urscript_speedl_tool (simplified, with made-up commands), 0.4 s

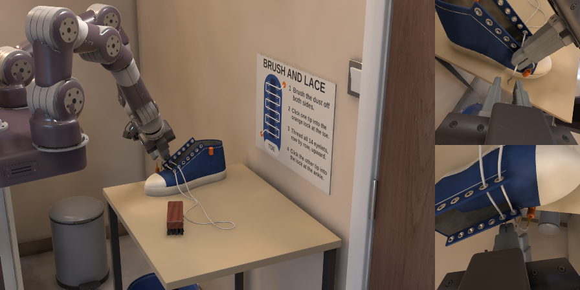R -168 690 1786, 18 81 56, -85 41 -32, 1. L -192 706 1834, 45 68 -58, -75 -6 -66, 24. Base. Camera 782, 0 35 94, 100 1 0

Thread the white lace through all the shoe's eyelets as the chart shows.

right: speedl(in_tool([0.000, 0.000, 0.000, 0.00, 0.00, 0.00]), a=5)
right: rq_move(255)
left: speedl(in_tool([0.017, 0.006, 0.045, -0.01, 0.05, -0.01]), a=5)
left: rq_move(190)
set_base([0.000, 0.000, 0.000])
